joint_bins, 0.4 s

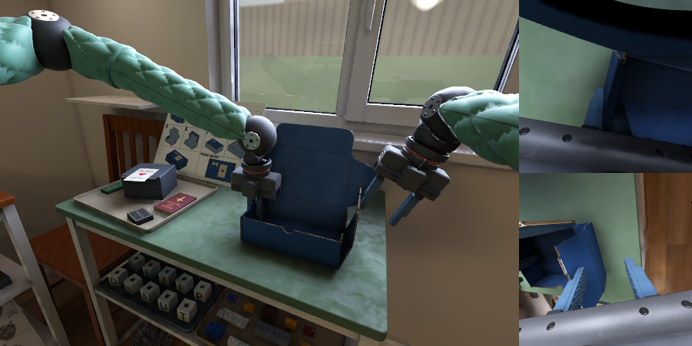R joints 98 60 -95 94 112 -83 24, 804 -386 869, -5 34 -94, 13 -93 -34, 54. L joints 110 12 -117 93 108 -67 82, 763 -119 784, 2 0 -100, 14 -99 0, 9. Torso joints 466. Base. Camera 306 -401 1121, 80 48 -37, 52 -85 2

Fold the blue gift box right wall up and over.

142 111 111 147 88 118 165 153 128 128 128 128 128 128 128 9 127 128 128 128
